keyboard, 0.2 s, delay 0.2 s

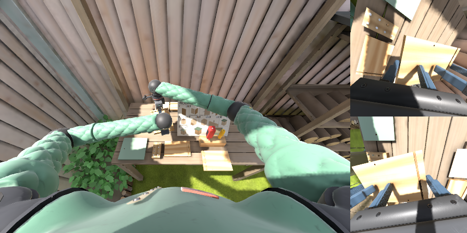R -111 669 553, 5 98 -18, -24 19 95, 89. L -76 674 419, -9 92 37, -23 -39 89, 49. Base. Head 0 52. Camera 1643, 0 79 61, 100 0 0

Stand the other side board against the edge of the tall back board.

R> d34 r13 s13 e5 x4 L> d22 r14 s16 e6 x4
